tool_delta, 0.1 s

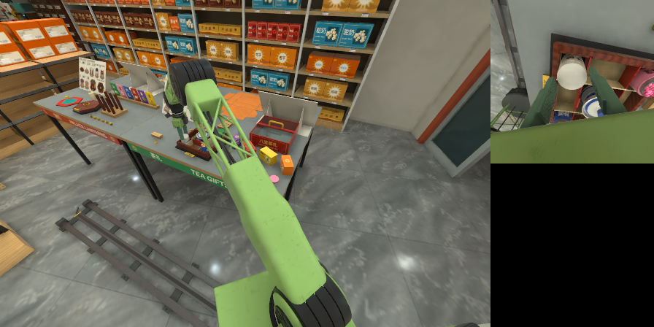R -383 661 953, 0 100 0, 9 0 100, 58. Base. Head -16 43. Camera 746, 0 69 73, 100 0 0

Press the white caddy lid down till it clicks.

R500500496 B500500500
